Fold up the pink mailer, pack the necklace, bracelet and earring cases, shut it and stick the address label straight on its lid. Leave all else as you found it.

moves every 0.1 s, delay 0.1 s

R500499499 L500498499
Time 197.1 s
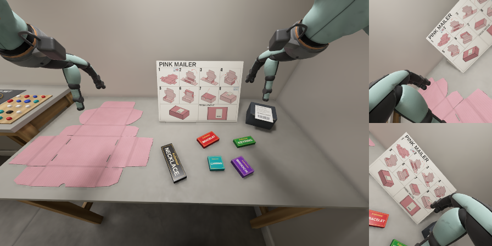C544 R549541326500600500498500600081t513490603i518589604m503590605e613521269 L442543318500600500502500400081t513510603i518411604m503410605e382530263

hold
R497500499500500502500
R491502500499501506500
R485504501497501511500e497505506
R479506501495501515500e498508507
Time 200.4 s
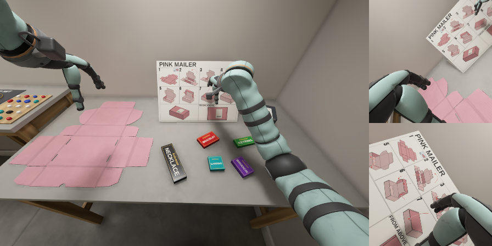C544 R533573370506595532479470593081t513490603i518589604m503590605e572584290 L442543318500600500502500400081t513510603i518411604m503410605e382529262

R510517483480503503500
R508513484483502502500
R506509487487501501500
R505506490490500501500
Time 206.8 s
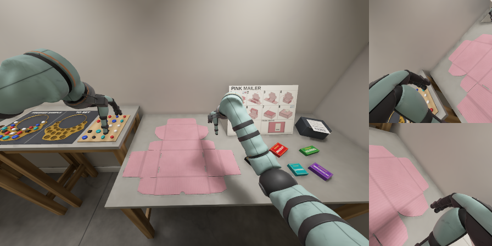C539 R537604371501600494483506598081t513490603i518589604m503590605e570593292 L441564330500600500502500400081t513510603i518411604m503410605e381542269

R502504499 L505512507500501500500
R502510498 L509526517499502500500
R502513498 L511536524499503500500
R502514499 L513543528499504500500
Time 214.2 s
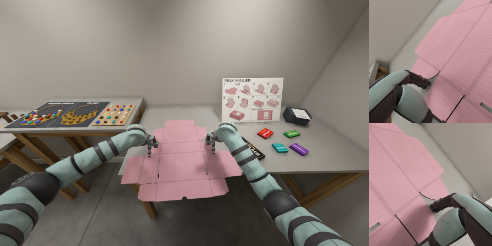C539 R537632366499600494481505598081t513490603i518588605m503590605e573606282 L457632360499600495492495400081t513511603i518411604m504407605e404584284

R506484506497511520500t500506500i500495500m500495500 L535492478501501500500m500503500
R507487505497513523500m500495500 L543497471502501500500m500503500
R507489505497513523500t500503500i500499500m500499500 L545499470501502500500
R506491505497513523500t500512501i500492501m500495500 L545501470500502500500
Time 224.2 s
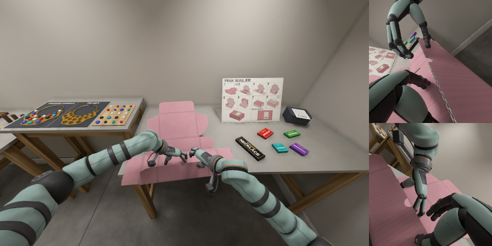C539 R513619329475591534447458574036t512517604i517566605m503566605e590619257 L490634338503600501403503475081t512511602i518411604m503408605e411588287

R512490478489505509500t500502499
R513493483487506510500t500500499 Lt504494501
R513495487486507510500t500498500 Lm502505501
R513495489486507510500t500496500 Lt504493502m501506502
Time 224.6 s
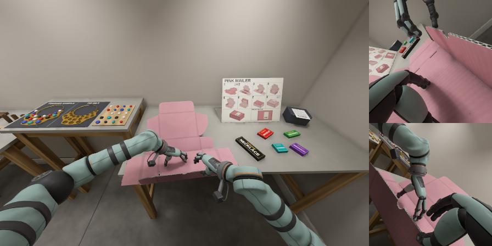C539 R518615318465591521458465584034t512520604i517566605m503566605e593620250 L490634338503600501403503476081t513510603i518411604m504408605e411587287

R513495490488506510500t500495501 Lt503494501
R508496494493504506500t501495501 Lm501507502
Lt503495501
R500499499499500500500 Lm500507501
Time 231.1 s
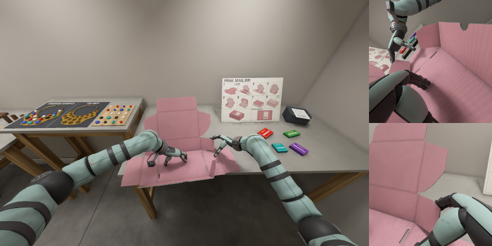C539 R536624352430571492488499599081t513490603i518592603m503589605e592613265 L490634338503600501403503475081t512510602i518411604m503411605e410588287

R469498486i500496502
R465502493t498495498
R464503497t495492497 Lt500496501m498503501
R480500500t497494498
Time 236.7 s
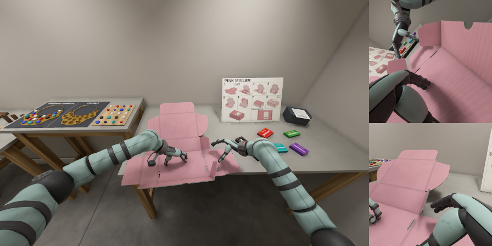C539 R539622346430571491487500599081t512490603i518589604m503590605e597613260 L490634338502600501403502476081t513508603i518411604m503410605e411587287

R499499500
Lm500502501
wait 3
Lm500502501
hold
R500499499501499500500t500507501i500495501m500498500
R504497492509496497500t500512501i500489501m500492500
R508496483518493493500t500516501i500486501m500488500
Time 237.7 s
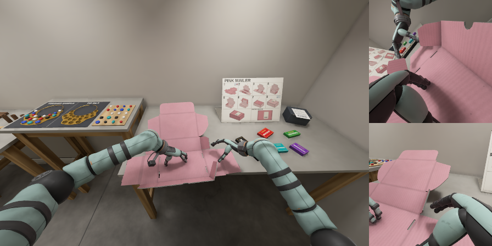C539 R540622345431571492486498599081t512493604i518586605m503588605e597613260 L490634338503600501403503476081t513508603i518411604m504410605e411587287

R511495476522492491500t500513500i500488500m500488500 Lm499502502
R512495474523491491500t500512500i500488500m500488500 Lt502498500
R511498473524490491500t500506500i500494500m500488500e503510465
R510502473524490491500t500505500i500495500m500493500e500510463
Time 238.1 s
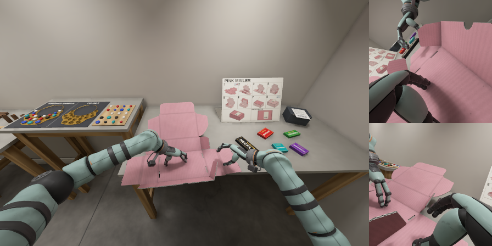C539 R545621336441580510471468590050t512509604i518570605m503573605e601617248 L490634338503600501403503476081t513508603i518411604m503410606e411587287

R511509473524490491500i500496500m500495500e498510461
R512517474524490491500t500504500i500498500m500500499e495509460 Lm500502500
R512525476524490490500t501512498i500493499m500497499e490509462
R510528481523491491500t500501500i500498500m500499500e486509469 Lm500503500
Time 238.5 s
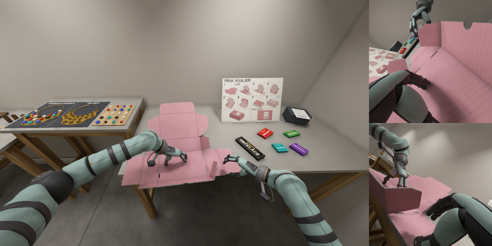C539 R551627325449580532453443568041t512514604i518566605m503568605e600621230 L490634338503600501403503476081t513508602i518411604m503410606e411588287

R503521497515494494500t500498500i500501500m500498500e487507491
R495509515507497496500e490505514
R492497520i500502500
R493486517
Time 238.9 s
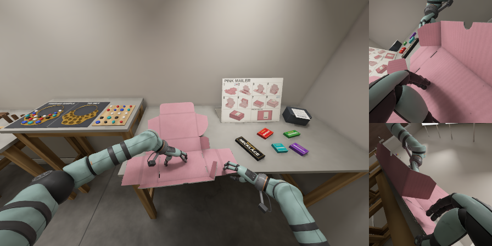C539 R551633327452577543444436552039t512514604i518566605m503566605e594624227 L490634338503600501403503476081t514508602i518411604m504410605e411587287

R496474513499500499500
R498465509499501498500
R499459508499504498500
R498455507498505499500e512490519 Lm500503501
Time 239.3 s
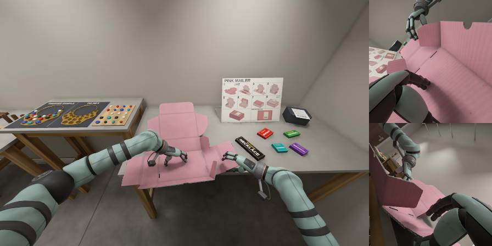C539 R550622331455578543443438553043t513511604i518566605m503566605e598622233 L490634338503600501403503476081t514508602i518411604m503410605e411587287

R495456504499505499500t499503500e508491519
R493461501499505499500t499503500e506492517
R494476499t500503500
R497491499t500503500
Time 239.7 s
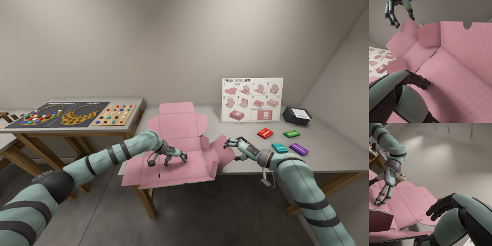C539 R548605333459580544446440559041t512512604i518566605m503566605e603618240 L490634338503600501403503476081t513508602i518411604m503410605e411587287

R498498500500500500500 Lt501498500
R499499500t501503500
Lm501504501
hold
hold
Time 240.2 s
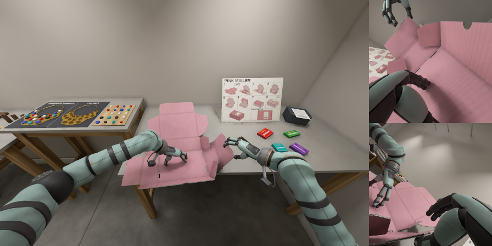C539 R548604333459580544446440559039t512514604i518566605m503566605e603617241 L490634338503600501403503476081t513508602i518411604m503410605e411587287

Rt501501500
hold
R499498504498500504500t502495500i500505500m500505500
R500498514493501512500t502488500i500510500m500511500
R500498522489502519500t502481499i500515500m500515500
R499498526487503522500t501478497i500517499m500517500
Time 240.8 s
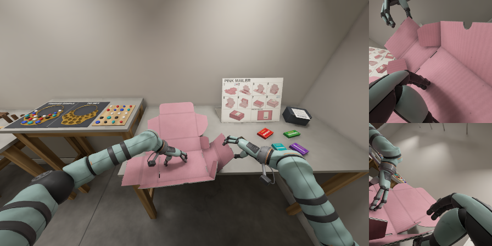C539 R548604336453578541452438562049t513509605i518570605m503570605e602617244 L490634338503600501403503476081t513508602i518411604m503410605e411588287

R498498527486503522500t501478495i500513499m500514500
R497499527485502521500t501484494m500509500e486500523
R496500528483501520500i500503499
R495501530482499518500t502498498
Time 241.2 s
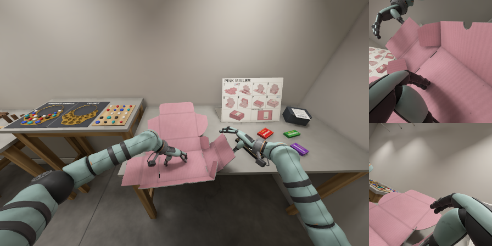C539 R547603347429566527474441577081t514483600i518588604m503588605e598617252 L490634338503600501403503476081t513508602i518411604m503410605e411587287

R494503529481497515500t501505502i500501500 Lt500498500
R493505526479497512500t498508503 Lm501505502
R493507522477497510500t501510504
R493509516476498509500t498510504
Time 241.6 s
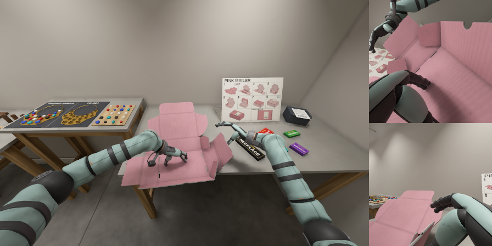C539 R544605359414551505483462591081t513483599i518590604m503589605e594611266 L490634338503600501403503476081t513508602i518411604m503410605e411587287

R493511512475499507500t500509503
R493511508474499505500t501508503
R493512506474499504500t504507502 Lm501505501
R493513505474499504500t506505501 Lt500497501
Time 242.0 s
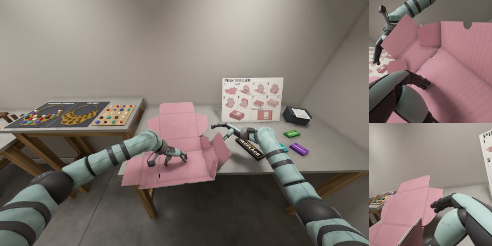C539 R541609364409538485482497598081t511492603i518589604m503589605e593604276 L490634338503600501403504475081t513508602i518411604m503410606e411588286

R493514504474499504500t504504501
R493515502474499504500
R493514501474500504500t502501500
R493514501474500504500t501500499
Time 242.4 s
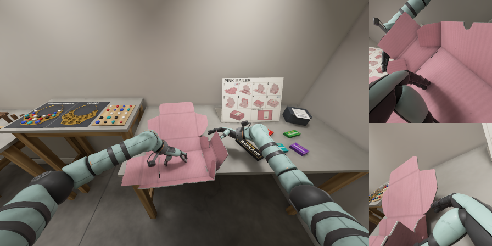C539 R537616365407520469478539589081t515496604i518589604m503589605e587596285 L490634338503600501403503475081t513508602i518411604m503410605e411587286

R491513500475499503500t501499499
R485512499478499503500
R480508499483499502500 Lt500498500m501505501
R475503498
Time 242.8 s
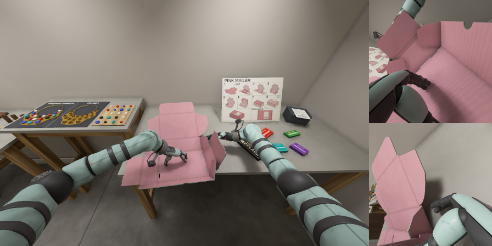C539 R534621365407503464474565572081t516494603i518589604m503589605e580591291 L490634338503600501403503475081t513508602i518411604m503410605e411587286

R478496494499500500500
R488489488t500501500
R497484484501500500500
R500482482501500501500t499500500
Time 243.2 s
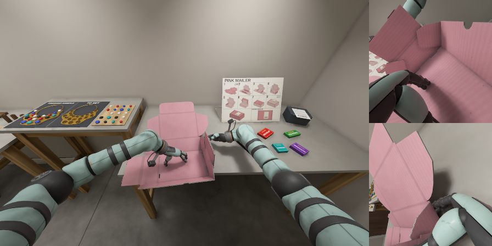C539 R526619362407500463473570567081t516494603i518591604m503590605e582596287 L490634338503600501403503475081t514508602i518411604m504410605e411587286

R499483482502500502500i500498501
R495484483502500502500t499500500
R490489486503500502500t499500500m500495501
R484496490505501502500t499500500i500501500
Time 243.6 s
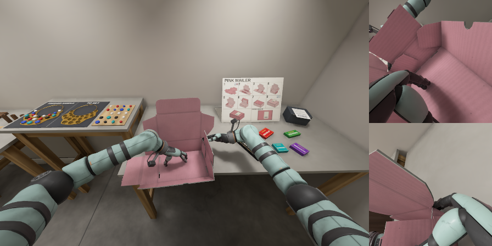C539 R525613355407499463473568568081t515494603i518589604m503594604e588599282 L490634338503600501403503476081t514509602i518411604m504410605e410587286

R483502493507503499500i500501500m500494502
R486508494508505493500t499500500m500493502
R490510494511506490500 Lm500505501
R495511494514504491500t497501500m499494501
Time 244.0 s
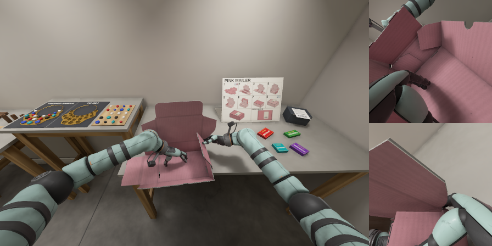C539 R519614353405506468478561576081t516494603i518589604m505591605e589603278 L490634338503600501403503476081t514509602i518411604m504410605e411587286

R498509495513501494500t496501500m498495501
R499505497t495502500
Rt494501500i499499500
Rt493501500m498498500
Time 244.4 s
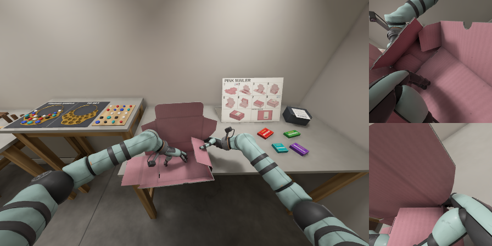C539 R518617351405519473486549586081t518494603i518590604m504588606e591606274 L490634338503600501403503476081t513509602i518411604m504410605e411588287

Lm500506501
Rt492502500m498499500
Rt492502500 Lm499506501
Rt491502500m498499500
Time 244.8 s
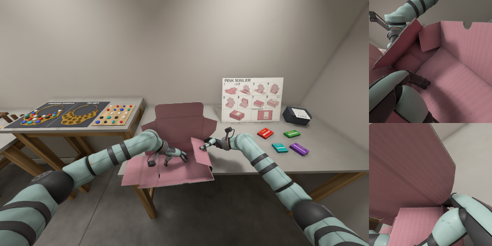C539 R518617351405519473485549586081t517493603i517589604m504588605e591606274 L490634338503600501403503476081t513509602i518411604m504410605e411587287

hold
Lt500497501
Rt492502499
hold
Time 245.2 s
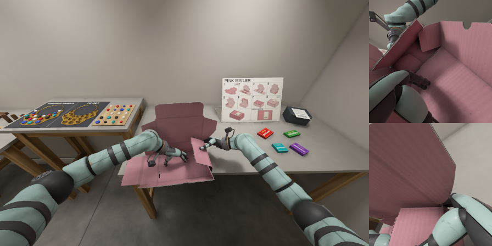C539 R518617351405518473485550586081t515493603i517589604m503589605e591606274 L490634338503600501403503476081t513509602i518411604m503410605e411587287

Rt492502499
Rt492502500
Ri501500500
Rt492503500 Lt500498500
Rt492503500
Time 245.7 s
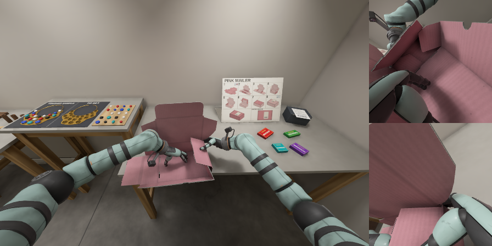C539 R518617351405518473485550586081t514493602i518589604m503589605e591606274 L490634338503600501403503476081t513508602i518411604m503410605e411587287

Rm500499500
hold
Lm500506502
hold
R500502500m500498501
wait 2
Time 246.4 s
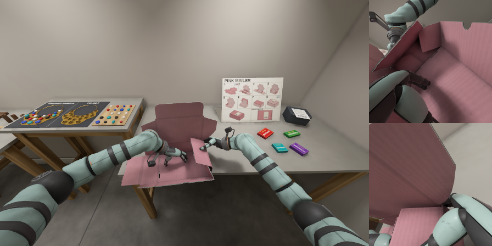C539 R518617351405518473486550586081t513493603i518589604m504590606e591606274 L490634338503600501403504476081t513509602i518411604m504410605e411588287

hold
hold
Lt501498500
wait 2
Rt492503500
Rm499499500 L499499498500499501500
L500482497500498500500t501497501m499506501
L502462496502495498500t500500502
L505450491504491495500t499503501m500497499
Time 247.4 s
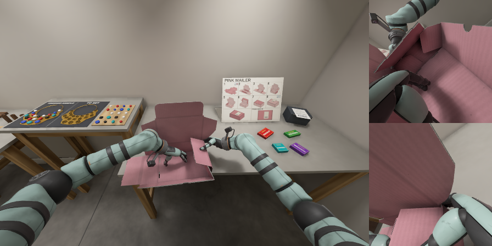C539 R518617351405518473485550585081t513492603i518589604m503589606e591606274 L490631337503600501403504475081t514507602i518411604m503415607e410586286

L508451486505487493500m501495499
L510464482507482490500t499502500
Rm500499500 L512477480508478488500
L512484478509478487500t500501500e498528484
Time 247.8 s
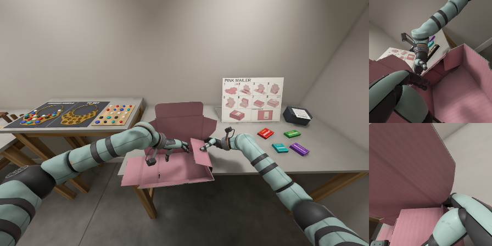C539 R518617351405518473485550586081t512493603i518589604m503590605e591606274 L494612332513599511411516457081t513510603i518411604m504412606e403580285

Ri499500501 L513488478509478487500
Rm500498500 L515490479509477486500
Rt494503500 L517493479510476486500
Rm500499500 L519497480510476487500
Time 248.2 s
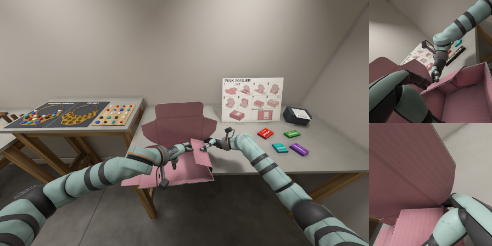C539 R518618351405519473485550585081t512493603i518590604m503589605e591606274 L500606324525592531436539434081t513511603i518411604m504411606e405595278

Rm500501500 L522501480509477487500
L525508481509477487500
Rt495503500 L528513482509477488500e551536465
L529516485509478489500e548525469
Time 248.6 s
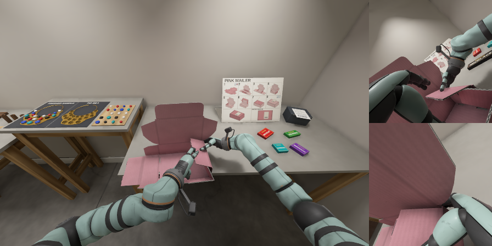C539 R518618351405519473485550585081t512492603i517589604m503589605e591606274 L509606317528580552473559424081t513511603i518411604m504411606e425618264

L524517492508483491500e537515477
L514515504504491495500e518504493
L504511515
L496505521499500500500
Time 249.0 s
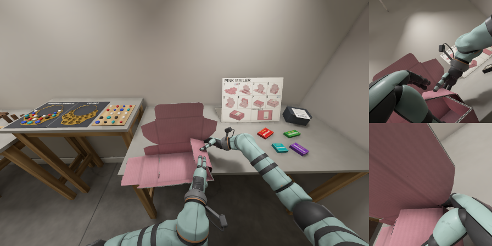C539 R518618351405518473485550585081t512493603i517589604m503589605e590606274 L519613315523571566500568427081t513511603i518411604m504411606e440625255

Rt496503500 L492500521497500499500
Ri501501499 L492499519494500499500
R500501499502500500500 L492500517491500498500
R500502498504500500500 L493502512487500497500t499498501e501497506
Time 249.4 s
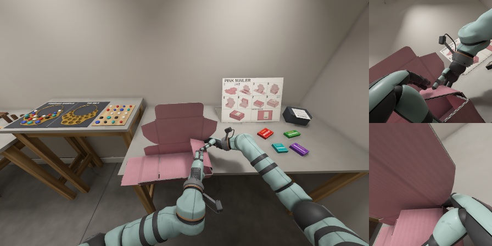C539 R518618351405519473485549586081t512493603i518588605m503589605e591607274 L517615325524575561501563422081t514512603i518411604m504411606e439623259

R501503497505499501500t497502500i500502499 L494503507483501496500t498497501e504498504
R501503497505499501500i500503499 L494504504482501496500e507499502
R501503497505499501500 L494505504482500496500t498496501m499500500e504496507
R501502497505499501500t499501500 L495505504482500496500m499500500e498491515
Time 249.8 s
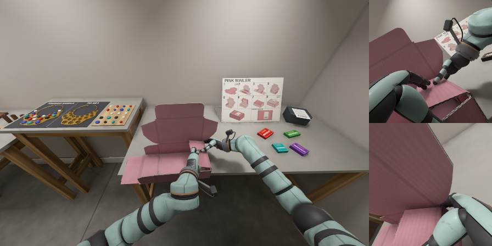C539 R519619350406519473484544588081t511494603i518588605m503589605e590608272 L515617327528586543503544410081t513512603i518411604m504410605e441622260

R501501497504499501500t501499501i499502499 L496504504485500497500t498497501e495490517
Rt503496501 L497501502492500498500
Ri499500500
Rt502497500
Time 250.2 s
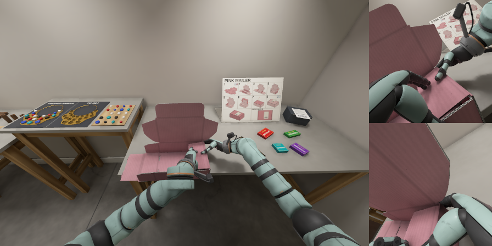C539 R519620350406519473482539590081t511493604i518590604m503590605e590610270 L514619328533591525505525403081t512510603i518411604m504410605e440619265

Rt501498500 Lt500499500m499501500
R499499499i499499500 Lt501499500
R503498500 L500501499500501500500
R514495501 L500503498500503500500t501500500e491496505
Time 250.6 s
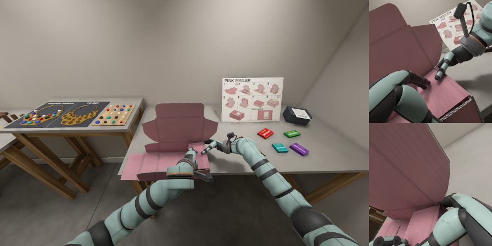C539 R519620350406519473482539590081t513490603i518591604m503590605e590610270 L514619328533591525505525403081t512509603i518411604m504409605e440619265

R525494501502500499500 L500504497500504500500t501500500m499502500e487494508
R532497498505501495500i501500500 L501504496500505500500m500503501e486493508
R530500493508501490500 L501504496499505500500e488494507
R518502488512501484500
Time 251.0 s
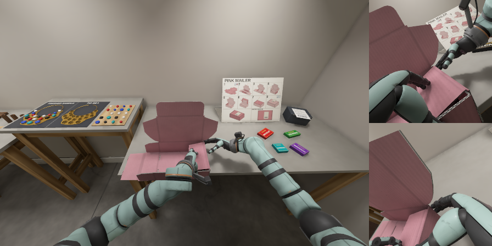C539 R529619350406523474484536592081t513490603i517589604m503590605e595608268 L514621327534591524499526403081t513510603i518411604m502408604e436618267

R507504485515502481500 Lt500501500m501505501
R502504483516502480500
R499505483516502480500 Lm501506501
R496506483515501481500e503508485
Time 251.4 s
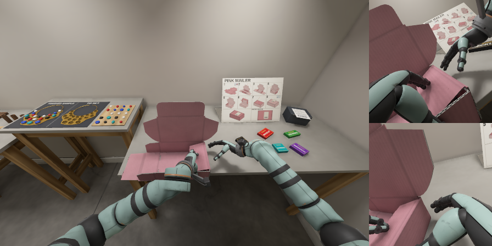C539 R535623344418556487495516599081t513490603i518589604m503590605e604608259 L514621327534591522497525403081t513511603i518411604m503409605e434617268

R491507484512501485500 L499503498499500499500
R485508488507501492500 L498512493498501496500
R483507492 L498518489494501494500m500505501
R489503495 L500514491488500494500
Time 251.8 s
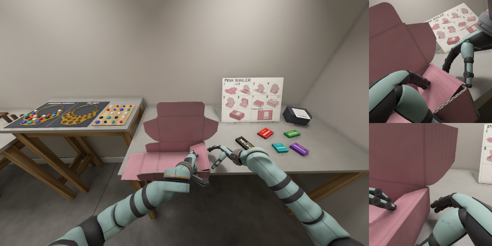C539 R532626339429570498499502600081t513490603i518589604m503590605e602612255 L514624325537591521497524403081t513511603i518410604m504410605e433618267

L505508494483499495500e508500501
Ri500499501 L508504496482499496500i500502501m500501501e511495508
R499500500 L509501497482500496500i500503501m500497500e509491513
R498503499i500498501 L510500496482500496500i500504501e506488518
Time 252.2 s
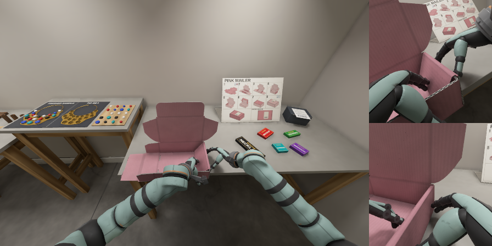C539 R529627338429571498499502600081t512490603i518590604m503590605e601613255 L516628322544590502500502400081t513511603i517409603m504414606e435618266

R497504499 L511498496484500496500m500497499e505486519
R496504499 L511498497487501497500i501504501e504488515
R496504499i501498501 L510499497491502497500e504491510
Rt504502501i502497501 Li504507503e503496505
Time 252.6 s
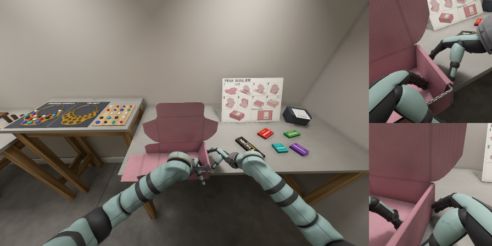C539 R529629338429571498499502600081t509488602i516590604m503590605e600614255 L520628321549585482500479402081t513511603i513407602m503411605e437613273

Rt507502501i503497501 Li506507503
Rt507503501 L504501498i506508504
Rt508504502i504496502 Li507509504
Rt509504502 Li508509504
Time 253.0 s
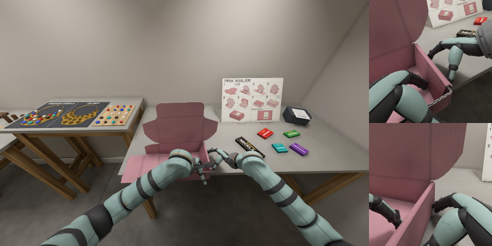C539 R529630338429571498499502600081t509487602i516591603m503590605e600614255 L521628321550584480501476403081t513511603i512408602m503411605e437613274

Rt510505502 Li508509503
Ri503496501 Li508509503
Rt510506502i503496501 L502500497i508509503
Rt511506502 Li508509503
